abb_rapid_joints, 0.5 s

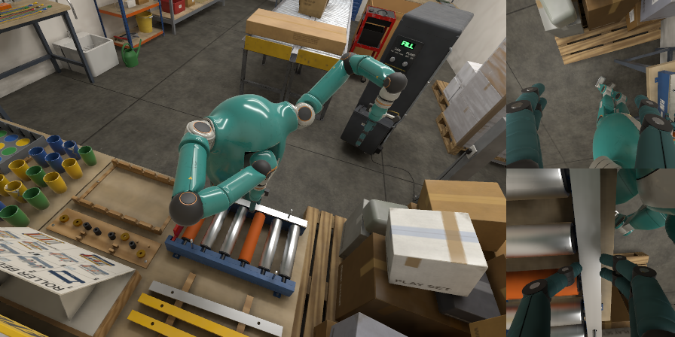R joints 99 51 -80 142 -91 79 158, 250 -76 82, -2 4 -100, -70 71 4, 24, tips 0 -21 144, 12 20 146, -12 20 146. L joints 63 133 -28 117 -47 99 -43, 253 418 337, 0 0 -100, 45 -89 0, 126, tips 0 75 145, 12 -74 147, -12 -74 147. Torso joints 468. Base. Camera 698 -438 930, -55 39 -73, 46 88 12
T_ROB_R: MoveAbsJ [98.6,50.8,-80.4,141.8,-91.4,78.8,157.6], vmax, fine, tool0;
T_ROB_R: g_MoveTo 23.5;
T_ROB_R: Set_thumb [0.0,-20.6,144.3];
T_ROB_R: Set_index [11.5,20.0,146.2];
T_ROB_R: Set_middle [-11.5,20.0,146.3];
T_ROB_L: MoveAbsJ [62.6,133.0,-28.2,116.9,-47.0,99.1,-43.1], vmax, fine, tool0;
T_ROB_L: g_MoveTo 126.1;
T_ROB_L: Set_thumb [0.0,75.1,145.4];
T_ROB_L: Set_index [11.5,-74.1,146.5];
T_ROB_L: Set_middle [-11.5,-74.1,146.5];
Set_torso [468.5];
Set_base [0.0,0.0,0.0];

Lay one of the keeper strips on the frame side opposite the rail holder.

T_ROB_R: g_MoveTo 31.8;
T_ROB_R: Set_thumb [0.0,-25.5,144.7];
T_ROB_R: Set_index [11.5,24.9,146.5];
T_ROB_R: Set_middle [-11.5,24.8,146.6];
Set_base [0.1,0.0,0.0];
